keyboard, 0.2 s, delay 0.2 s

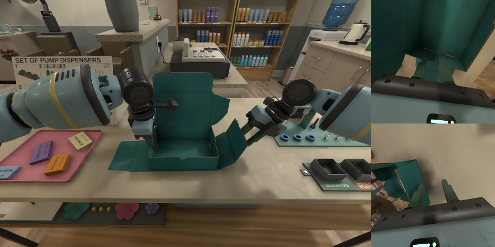R 202 358 361, -50 87 4, 87 50 1, 45. L -118 350 357, 0 99 17, 3 17 -99, 31. Base. Camera 1224, 0 62 78, 100 0 0

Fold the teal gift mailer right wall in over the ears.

R> a25 r4 w3 i6 e4 j3 z14
